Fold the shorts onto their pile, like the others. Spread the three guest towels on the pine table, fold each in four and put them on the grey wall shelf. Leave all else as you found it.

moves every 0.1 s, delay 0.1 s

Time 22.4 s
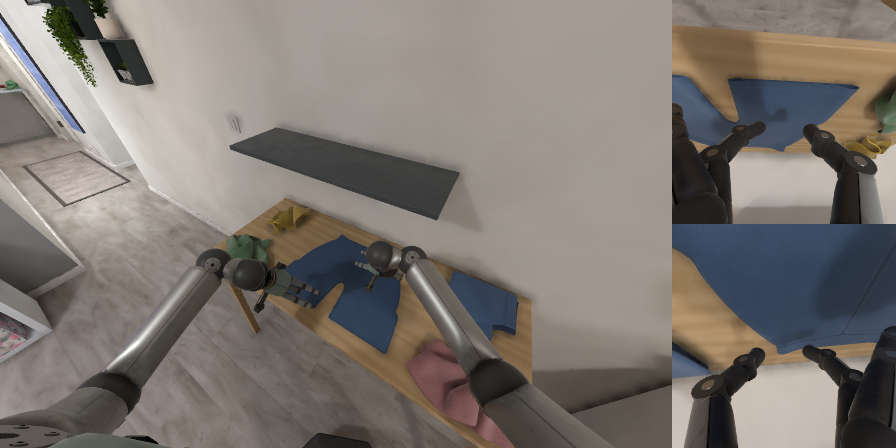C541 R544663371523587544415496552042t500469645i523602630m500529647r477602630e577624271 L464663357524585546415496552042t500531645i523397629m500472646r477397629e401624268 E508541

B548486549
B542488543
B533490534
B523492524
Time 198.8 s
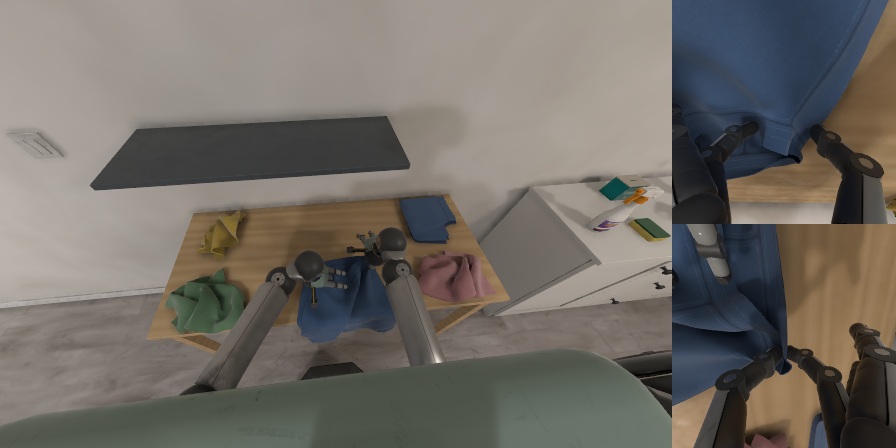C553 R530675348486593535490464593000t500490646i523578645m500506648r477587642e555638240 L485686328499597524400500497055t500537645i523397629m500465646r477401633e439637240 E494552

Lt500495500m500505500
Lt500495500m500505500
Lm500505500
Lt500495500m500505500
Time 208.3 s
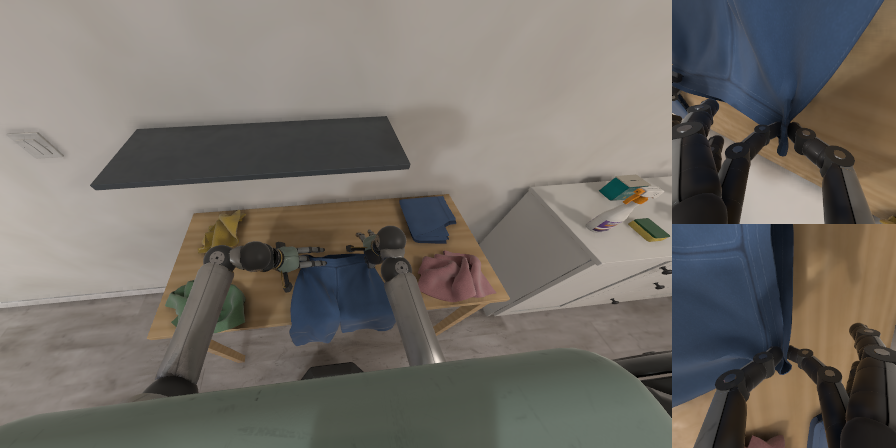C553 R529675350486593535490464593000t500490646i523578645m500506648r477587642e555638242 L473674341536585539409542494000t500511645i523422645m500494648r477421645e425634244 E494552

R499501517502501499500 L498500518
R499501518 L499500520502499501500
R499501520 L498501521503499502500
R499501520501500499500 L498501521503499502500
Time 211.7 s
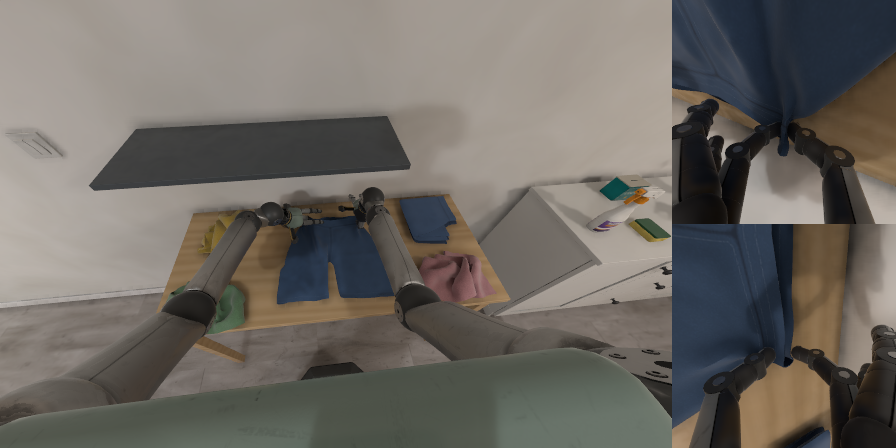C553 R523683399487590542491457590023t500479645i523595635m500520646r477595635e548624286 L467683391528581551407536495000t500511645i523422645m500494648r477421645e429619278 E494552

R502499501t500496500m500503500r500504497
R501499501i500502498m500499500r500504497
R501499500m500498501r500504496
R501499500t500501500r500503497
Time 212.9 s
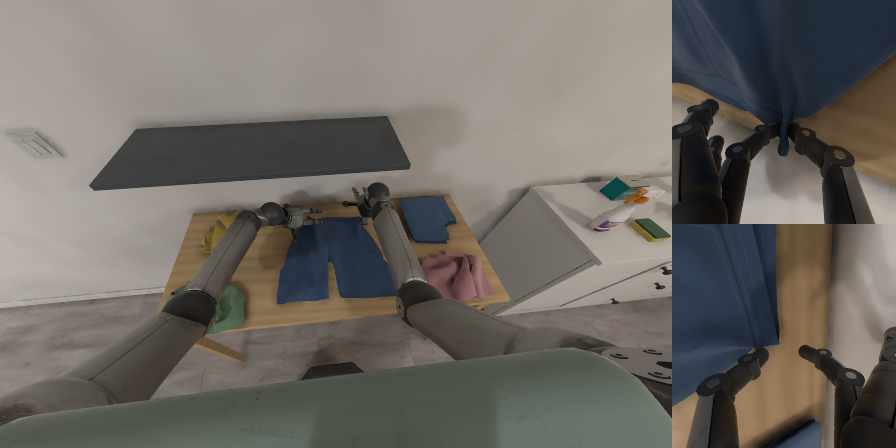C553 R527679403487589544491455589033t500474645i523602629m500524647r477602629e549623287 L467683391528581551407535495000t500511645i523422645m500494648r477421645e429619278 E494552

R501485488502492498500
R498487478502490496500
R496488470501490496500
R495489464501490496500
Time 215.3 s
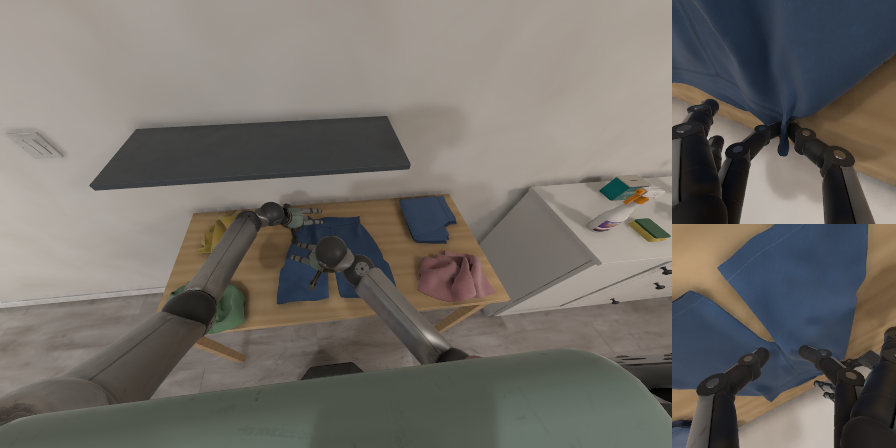C553 R490669336486593535407475528032t500474645i523602629m500524647r477602629e564637257 L467683392528581551407535495000t500511645i523422645m500494648r477421645e429619279 E494552

R476502481499491494500
R475504482499491494500
R476507482499490494500
R475509482499490495500
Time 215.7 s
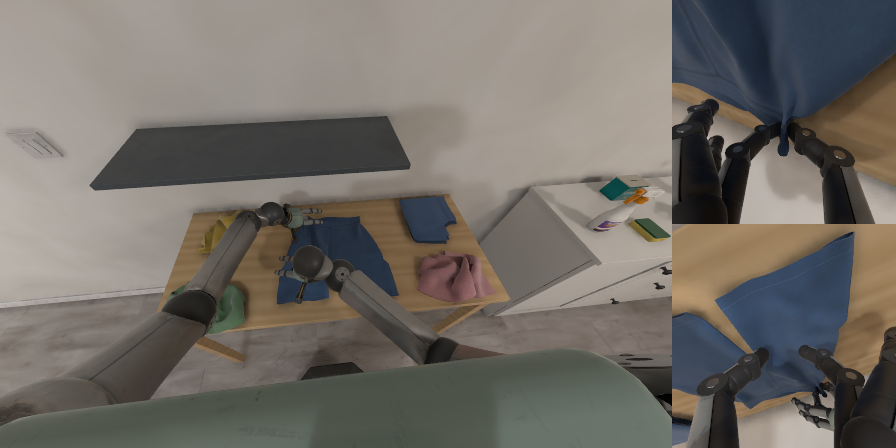C553 R479671327490594532402484514032t500474645i523602629m500524647r477602629e560636261 L467683392528581551407535495000t500511645i523422645m500494648r477421645e429619279 E494552

R475510483498490495500
R474511484498490494500
R474512484499491494500
R476511486499492495500
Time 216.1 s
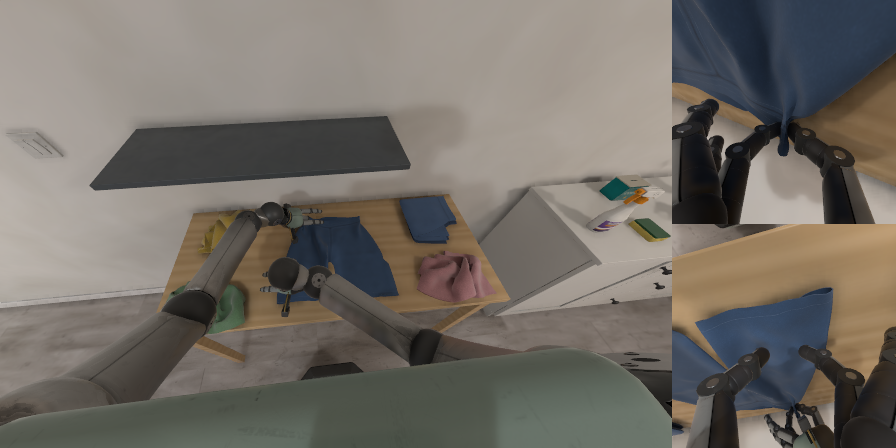C553 R468676320494595529400494500032t500474645i523602629m500524647r477602629e553634265 L467683392528581551407535495000t500511645i523422645m500494648r477421645e429619279 E494552

R479510488499492496500
R485508491499494498500
R490505494499496499500
hold
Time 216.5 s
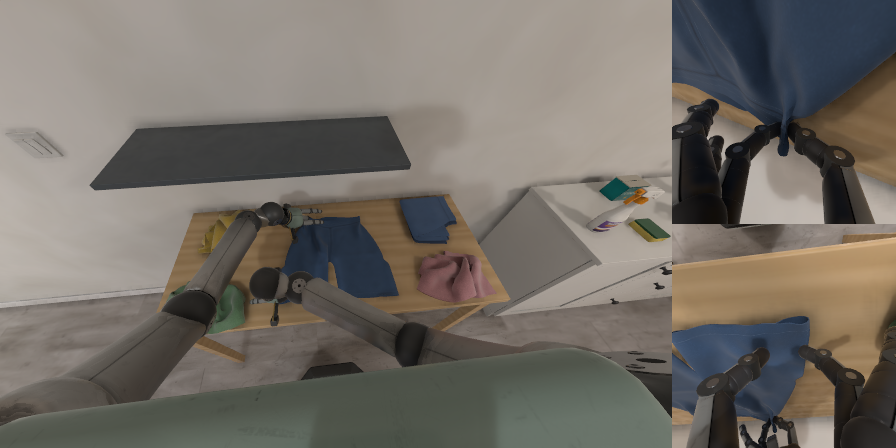C553 R460680316497596527401499489032t500474645i523602629m500524647r477602629e546632268 L468683392528581551407536495000t500511645i523422645m500494648r477421645e429619279 E494552

hold
R501499499500500500500
hold
R501500500
R501501500
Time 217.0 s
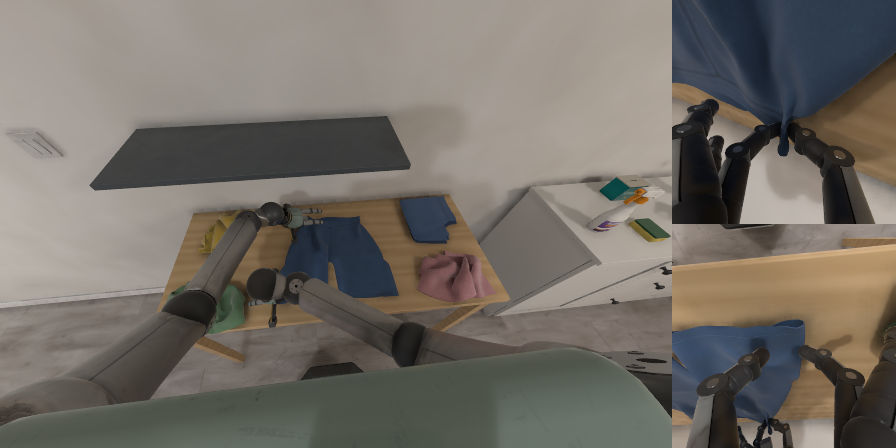C553 R459681315497596527401500488032t500474645i523602629m500524647r477602629e545632268 L467683392528581551407536495000t500511645i523422645m500494648r477421645e429619279 E494552

R501503500
R500505500
R500506501
R500508501
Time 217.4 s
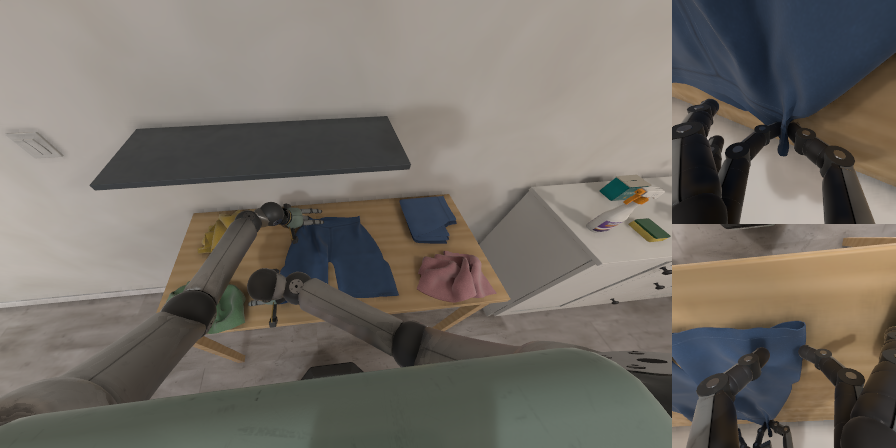C553 R459682315497596527401500488032t500474645i523602629m500524647r477602629e545632269 L467683392528581551407536495000t500511645i523422645m500494648r477421645e429619279 E494552

R500509501
R500508501
R500507501
R501505500
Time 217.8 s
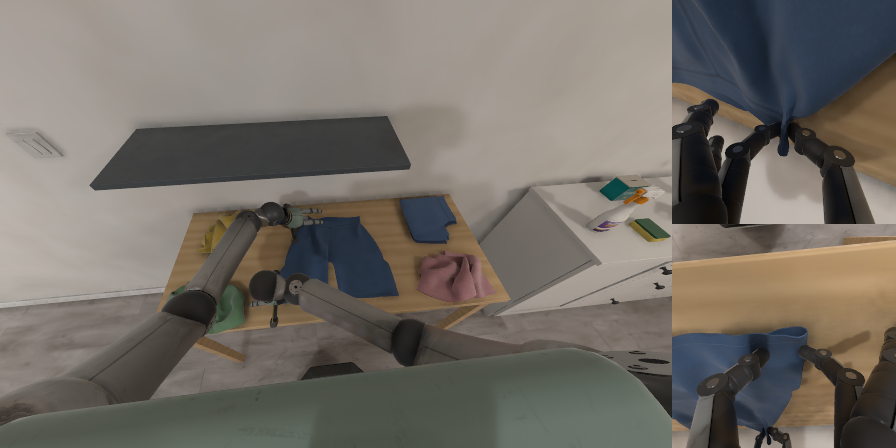C553 R458686316497596527401500488032t500474645i523602629m500524647r477602629e545631270 L467683392528581551407536495000t500511645i523422645m500494648r477421645e429619279 E494552

R501503500t500499500
R501503500
Rm500501500
hold
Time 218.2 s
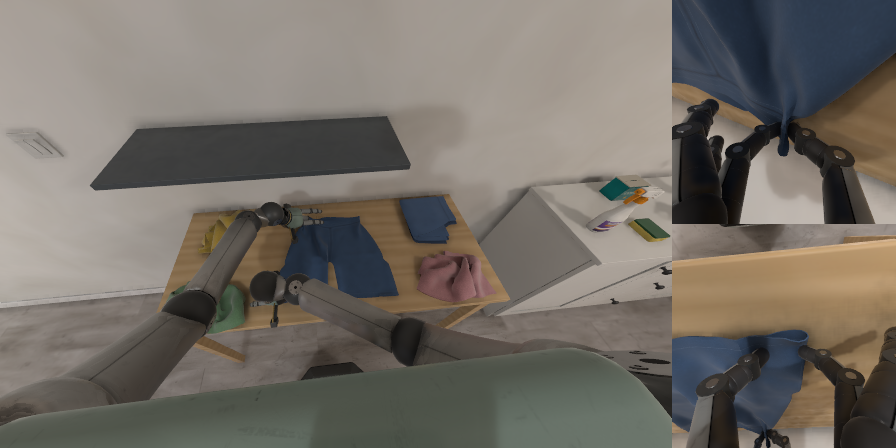C553 R458687317496596527401500488032t500474645i523602629m500524647r477602629e545631271 L467683392528581551407536495000t500511645i523422645m500494648r477421645e429619279 E494552

hold
Rt500503500m500497500
Rt500504500m500496500
hold
Rt500504500m500496500
Rt500504500m500496500
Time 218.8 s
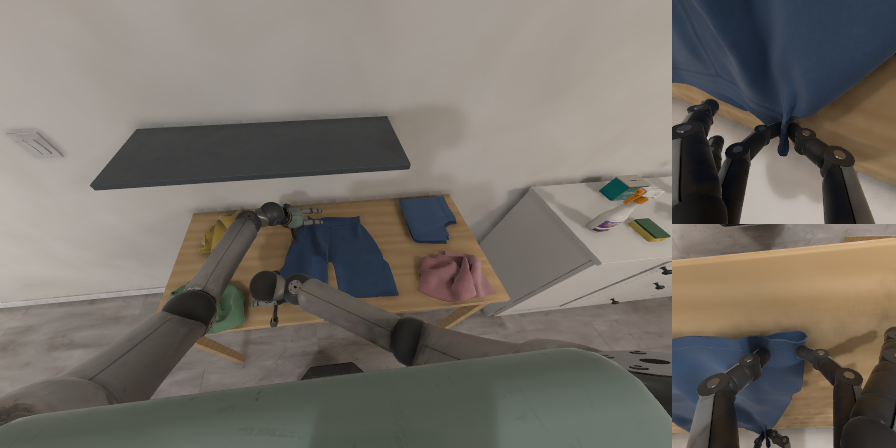C553 R458687317497596527401500488027t500476645i523602629m500521646r477602629e544631271 L467683392528581551407536495000t500511645i523422645m500494648r477421645e429619279 E494552

Rt500504500m500496500
Rt500504500m500496500
Rt500504500m500496500
Rt500504500m500496500
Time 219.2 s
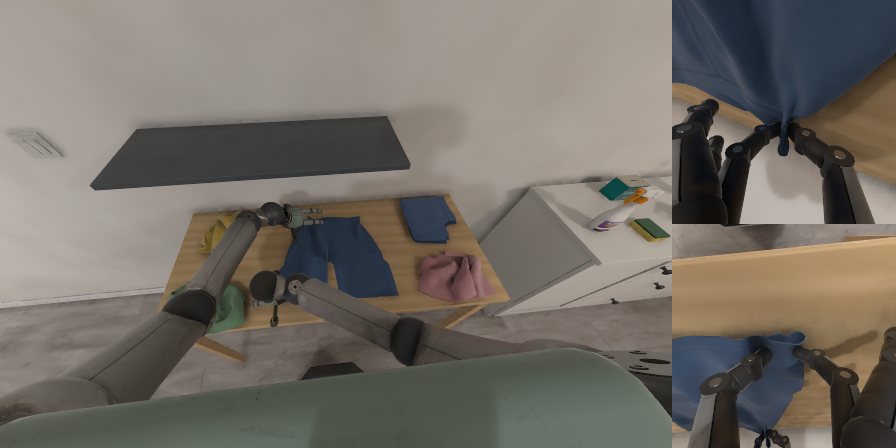C553 R458687317497596527401500488022t500478645i523602629m500517646r477602629e544631271 L467683392528581551407536495000t500511645i523422645m500494648r477421645e429619279 E494552

Rt500504500m500496500
Rt500504500m500496500
Rt500505500m500496500
Rm500496500
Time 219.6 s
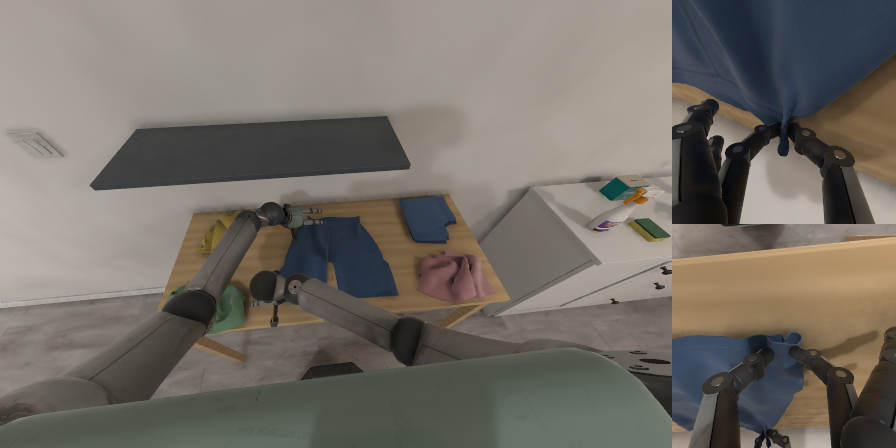C553 R458687317497596527401500488015t500480645i523602629m500513646r477602629e544631271 L467683392528581551407536495000t500511645i523422645m500494648r477421645e429619279 E494552

Rt500505500m500496500
Rt500505500m500496500
Rt500505500m500495500
Rt500505500m500495500
Rt500506500m500494500
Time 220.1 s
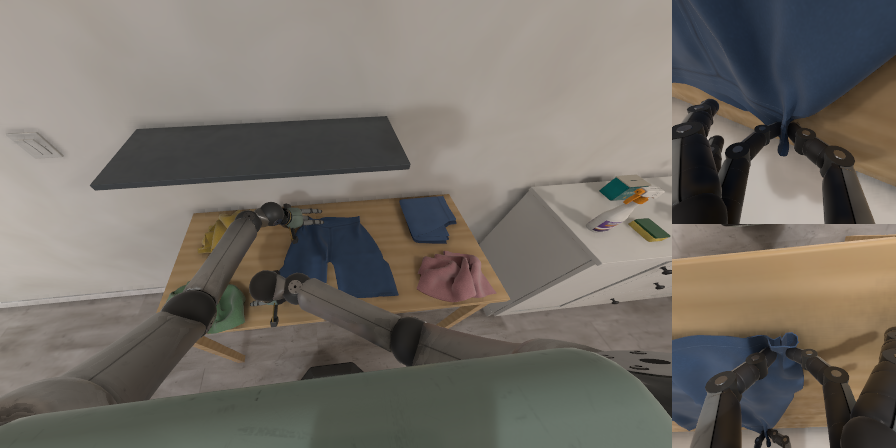C553 R458687317497596527401500488008t500483645i523602629m500509647r477602629e544631271 L467683392528581551407535495000t500511645i523422645m500494648r477421645e429619279 E494552

Rm500494500
Rt500501499m500493499
Rt500507498m500490496
Rt500517492i500495504m500476486r500496504
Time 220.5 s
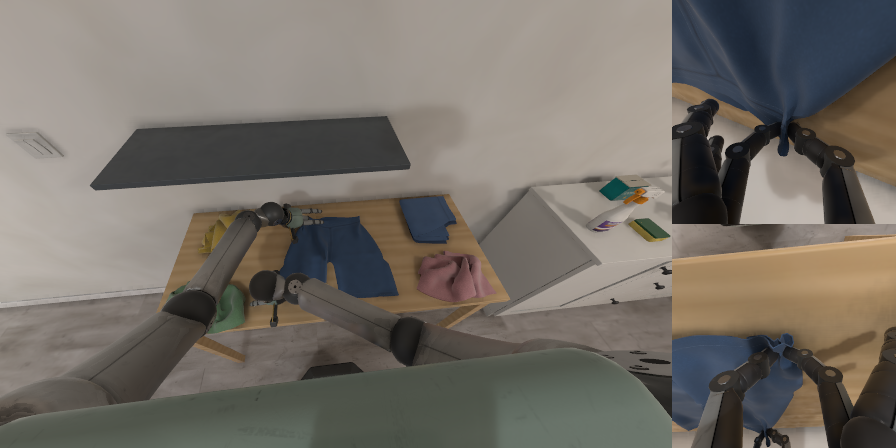C553 R458687317497596527401500488003t500484646i523602629m500505648r477602629e544631271 L467683392528581551407536495000t500511645i523422645m500494648r477421645e429619279 E494552

Rt500526487i500494505m500466476r500494505
Rt500528485i500494505m500463473r500494505
Ri500494505m500464473r500494505
Ri500494505r500494505
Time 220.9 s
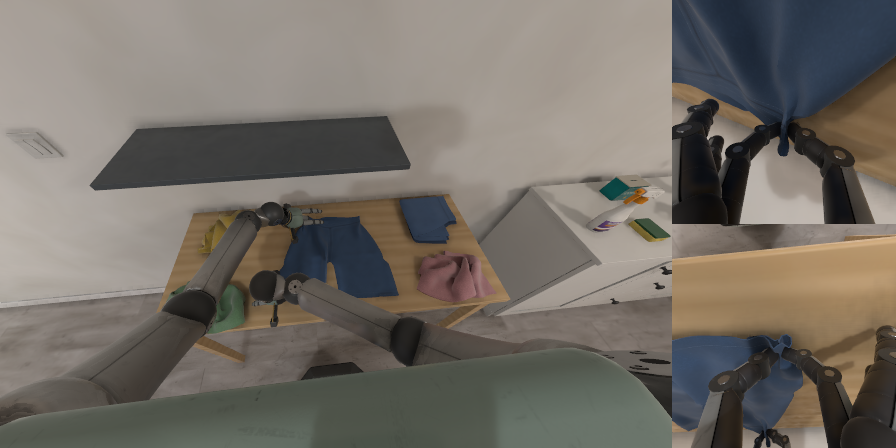C553 R458687317497596527401500488001t500485645i523597634m500504647r477597634e544631271 L467683392528581551407536495000t500511645i523422645m500494648r477421645e429619279 E494552

Ri500493505r500493505
Ri500493504
Ri500493504
Ri500493504r500496502
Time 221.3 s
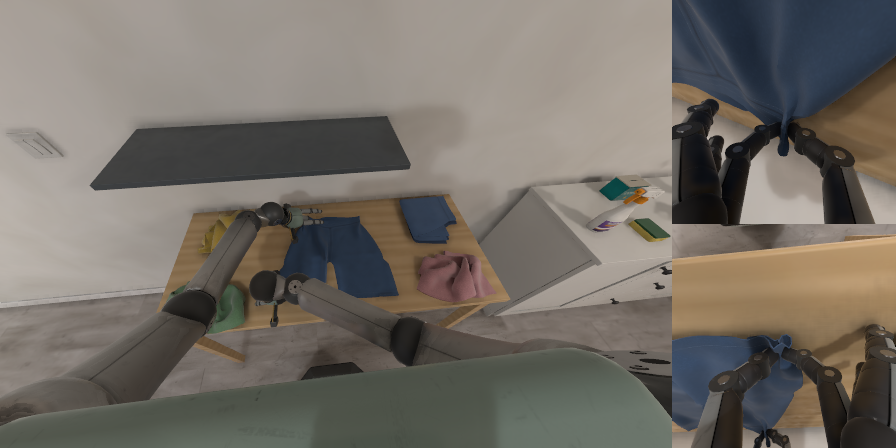C553 R458687317497596527401500488000t500485645i523588640m500504646r477590639e544631271 L467683392528581551407536495000t500511645i523422645m500494648r477421645e429619279 E494552

Ri500493504r500495503
Ri500493504r500495503
Rr500495503
R502502498 L501498499
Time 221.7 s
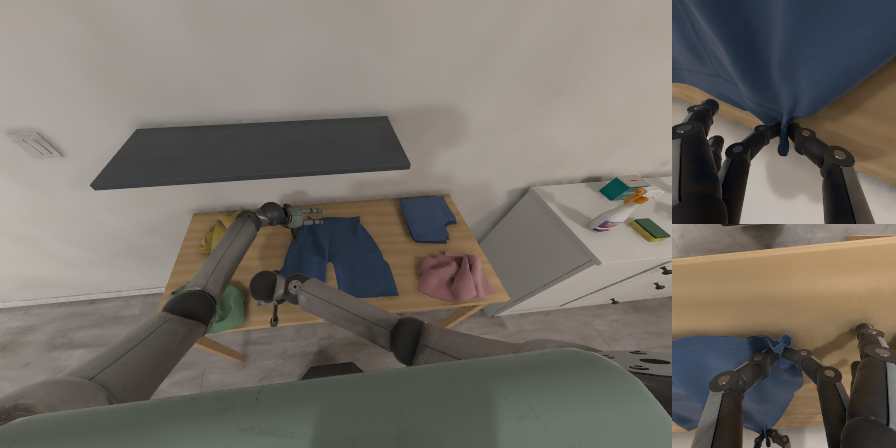C553 R458687317497596527401500488000t500485645i523582643m500504646r477585642e544631271 L467683392528581551407536495000t500511645i523422645m500494648r477421645e429619279 E494552

R503498498501500501500r500498501 L502497499501500500500
R504493499i500498501 L502495499
R506487499502500502500 L504493499501500501500
R507482499502499503500t500523489i500499500m500470480r500499500 L505491499501499501500
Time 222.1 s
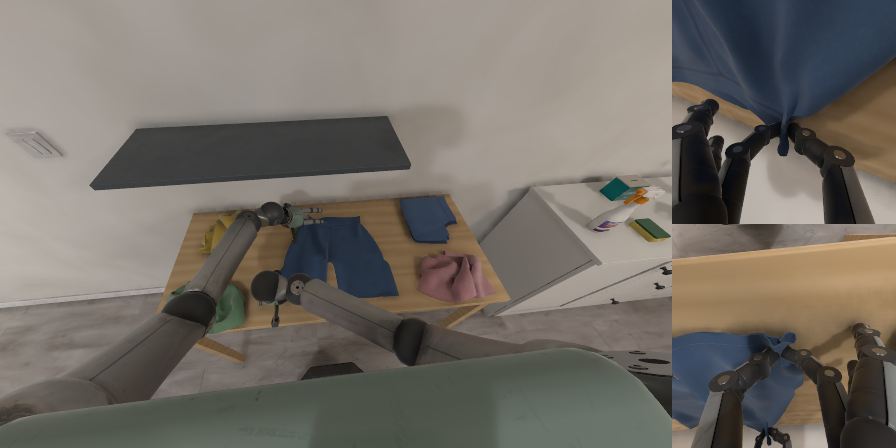C553 R459686317496596528401499488000t500485645i523580645m500504646r477582644e546631270 L468682391528581552407536495000t500511645i523422645m500494648r477421645e429619278 E494552

R509480500503499503500t500517493i500497501m500478488r500497501 L506491499501499501500
R510480500503500503500t500514494m500482490 L507491500502500501500
R510480500503500503500r500497501 L507491500
R510481500503500503500r500497501 L507491500
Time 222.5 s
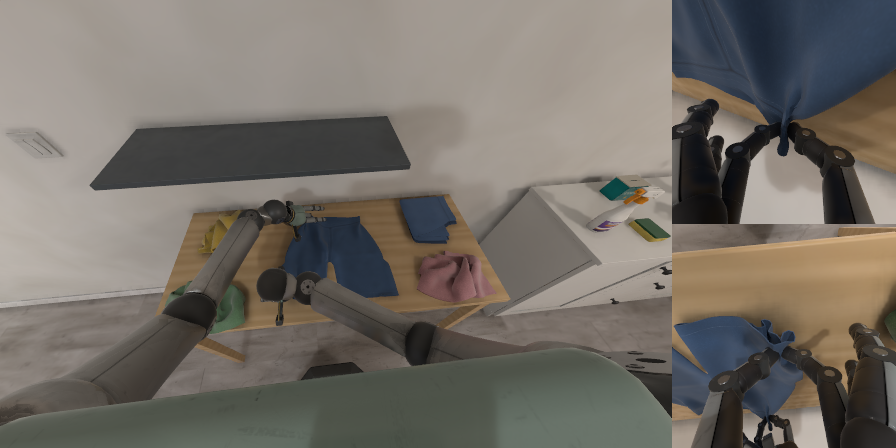C553 R462677317491594532401494487001t500485645i523577645m500504647r477579645e551633269 L470679392526580554406534495000t500511645i523422645m500494648r477421645e429619278 E494552

R511482500503499503500m500481490 L507491500501499501500
R512483500502499503500 L508491500502499501500
R513484500502500503500 L508492499
R513485500503500503500r500501500 L508493499501500501500
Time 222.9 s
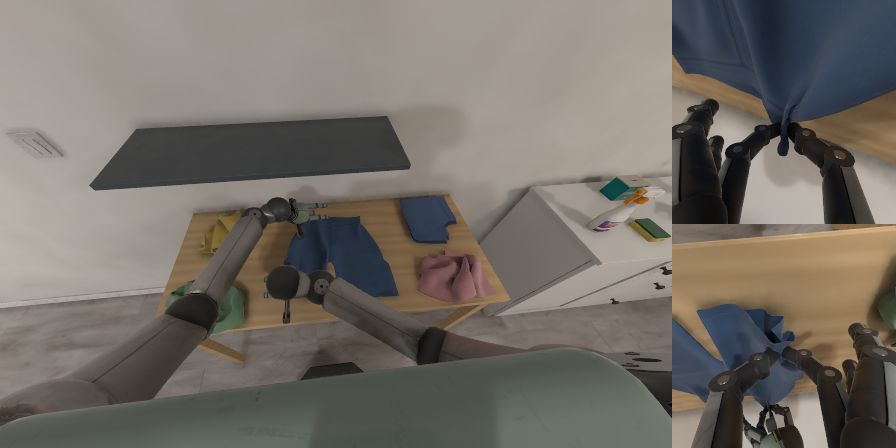C553 R467669318486592535401490486001t500485645i523577645m500504647r477577645e557634266 L473675392525579555406533495000t500511645i523422645m500494648r477421645e430620277 E494552

R513486500503500503500 L508494499502499501500
R514488500503500503500 L508494500502499501500
R514488500503500503500 L509494500502499502500
R515489500502499502500 L510493500502499503500
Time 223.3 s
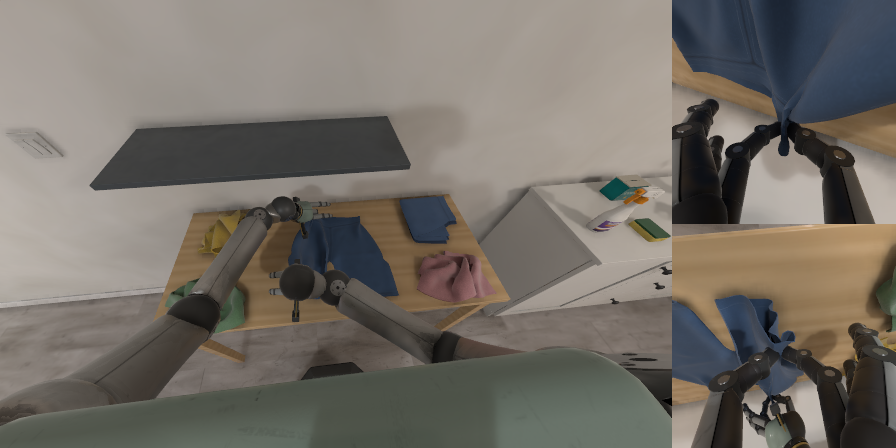C553 R473663318481590540402486485001t500485645i523577646m500504647r477578645e564635264 L477673393523579557405532495000t500511645i523422645m500494648r477421645e431620277 E494552

R516489501502499502500 L510494499502500503500
R516489501502500502500 L510494500503499503500
R517490500502500502500 L511494500503499503500
R519490500503500502500 L511494500502499502500
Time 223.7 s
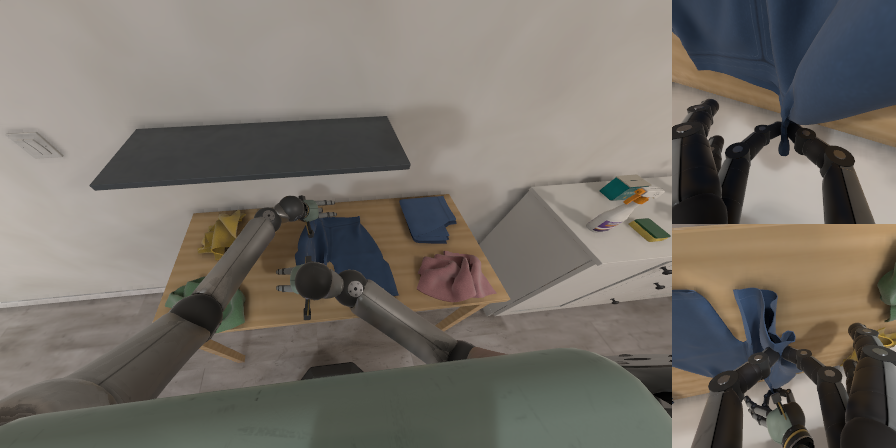C553 R480659319478588542403483484001t500485645i523577646m500504647r477578645e569636260 L481670393519578560404527495000t500511645i523422645m500494648r477421645e432620277 E494552

R519491500503500502500 L512495500502499502500
R520491501502500502500 L513495500502499503500
R520492500502500503500 L512495500503499503500
R521493500503500503500 L511495500503499503500
